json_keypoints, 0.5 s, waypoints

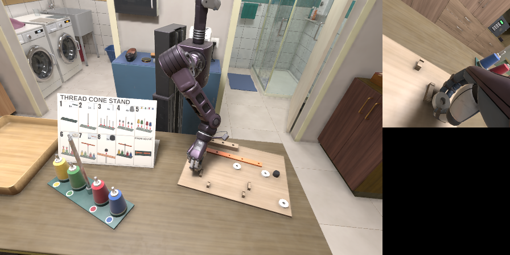R 251 -490 887, 0 0 -100, -20 -98 0, 25, tips 12 19 104, 20 57 105, 5 57 105, -8 34 52, -18 33 47. Base. Camera 372 -1035 1516, -23 76 -61, 94 34 7
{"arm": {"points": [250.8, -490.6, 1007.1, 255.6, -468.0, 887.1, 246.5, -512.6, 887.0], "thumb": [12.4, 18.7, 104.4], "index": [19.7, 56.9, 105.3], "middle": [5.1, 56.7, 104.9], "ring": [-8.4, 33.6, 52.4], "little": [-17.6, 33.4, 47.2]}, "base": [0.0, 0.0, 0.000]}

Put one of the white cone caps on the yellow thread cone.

{"arm": {"points": [250.5, -489.6, 1014.8, 253.7, -474.2, 894.8, 247.6, -504.3, 894.7], "thumb": [15.2, 45.0, 95.7], "index": [18.0, 42.0, 100.3], "middle": [5.0, 42.8, 99.9], "ring": [-8.3, 33.7, 49.2], "little": [-17.6, 34.0, 44.1]}, "base": [0.2, 0.0, 0.000]}
